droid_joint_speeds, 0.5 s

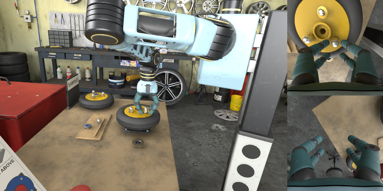R joints 103 46 -109 110 -84 78 153, 445 -166 171, 0 0 -100, 3 100 0, 58, tips 18 -37 131, 19 37 131, -19 37 131, -19 -37 131. L joints 102 44 -120 136 -100 69 -58, 303 127 105, 0 0 -100, -87 -50 0, 25, tips 19 20 131, 19 -21 131, -19 -20 131, -19 20 131. Torso joints 722. Base. Camera -8 779 426, 42 -84 -34, -89 -46 5

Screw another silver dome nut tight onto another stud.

[0.00, 0.00, 0.00, 0.00, 0.00, 0.00, 0.00, 0.48, 0.000, 0.000, 0.000, 0.000, 0.000, 0.000, 0.000, 0.000, 0.000, 0.000, 0.000, 0.000, -0.16, -0.10, 0.17, -0.02, -0.05, 0.10, 2.30, 0.78, 0.000, 0.000, 0.000, 0.000, 0.000, 0.000, 0.000, 0.000, 0.000, 0.000, 0.000, 0.000, 0.000, 0.000, 0.000, 0.000]
